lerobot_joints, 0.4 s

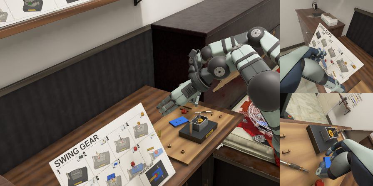R joints 119 28 34 73 20 -65 -126, 534 -191 79, 1 0 -100, -31 95 0, 10, tips 14 24 91, 14 57 92, 6 37 62, -8 34 55. L joints 170 40 55 127 81 -10 77, 454 235 342, 65 -37 -66, -30 -93 23, 81, tips 13 10 103, 18 -89 104, 3 -89 105, -11 -90 102. Torso joints 646. Base. Camera 17 1098 882, 48 -74 -47, -86 -51 -7
{"right_j1.pos": 118.7, "right_j2.pos": 28.4, "right_j3.pos": 34.0, "right_j4.pos": 72.6, "right_j5.pos": 19.7, "right_j6.pos": -65.2, "right_j7.pos": -126.0, "right_grip.pos": 12, "right_thumb_x.pos": 14.5, "right_thumb_y.pos": 24.2, "right_thumb_z.pos": 91.0, "right_index_x.pos": 14.5, "right_index_y.pos": 56.7, "right_index_z.pos": 92.0, "right_middle_x.pos": 5.6, "right_middle_y.pos": 36.7, "right_middle_z.pos": 62.4, "right_ring_x.pos": -8.3, "right_ring_y.pos": 33.9, "right_ring_z.pos": 55.2, "left_j1.pos": 169.9, "left_j2.pos": 39.7, "left_j3.pos": 55.1, "left_j4.pos": 127.4, "left_j5.pos": 80.6, "left_j6.pos": -10.4, "left_j7.pos": 76.7, "left_grip.pos": 100, "left_thumb_x.pos": 12.6, "left_thumb_y.pos": 10.3, "left_thumb_z.pos": 103.3, "left_index_x.pos": 17.8, "left_index_y.pos": -89.0, "left_index_z.pos": 104.3, "left_middle_x.pos": 3.4, "left_middle_y.pos": -89.5, "left_middle_z.pos": 105.3, "left_ring_x.pos": -10.6, "left_ring_y.pos": -90.1, "left_ring_z.pos": 102.1, "t1.pos": 646.4, "forward.pos": 0.0, "left.pos": 0.0, "turn_left.pos": 0.0}

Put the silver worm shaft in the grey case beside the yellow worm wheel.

{"right_j1.pos": 110.4, "right_j2.pos": 19.4, "right_j3.pos": 25.0, "right_j4.pos": 57.3, "right_j5.pos": 11.1, "right_j6.pos": -79.5, "right_j7.pos": -138.7, "right_grip.pos": 11, "right_thumb_x.pos": 14.2, "right_thumb_y.pos": 25.1, "right_thumb_z.pos": 90.7, "right_index_x.pos": 14.8, "right_index_y.pos": 54.2, "right_index_z.pos": 91.8, "right_middle_x.pos": 4.6, "right_middle_y.pos": 36.7, "right_middle_z.pos": 62.4, "right_ring_x.pos": -8.3, "right_ring_y.pos": 33.8, "right_ring_z.pos": 56.2, "left_j1.pos": 170.0, "left_j2.pos": 39.8, "left_j3.pos": 55.1, "left_j4.pos": 127.4, "left_j5.pos": 80.6, "left_j6.pos": -10.5, "left_j7.pos": 76.8, "left_grip.pos": 100, "left_thumb_x.pos": 12.6, "left_thumb_y.pos": 10.3, "left_thumb_z.pos": 103.3, "left_index_x.pos": 17.8, "left_index_y.pos": -89.0, "left_index_z.pos": 104.3, "left_middle_x.pos": 3.4, "left_middle_y.pos": -89.5, "left_middle_z.pos": 105.3, "left_ring_x.pos": -10.6, "left_ring_y.pos": -90.1, "left_ring_z.pos": 102.1, "t1.pos": 646.4, "forward.pos": -0.1, "left.pos": -0.2, "turn_left.pos": 0.0}
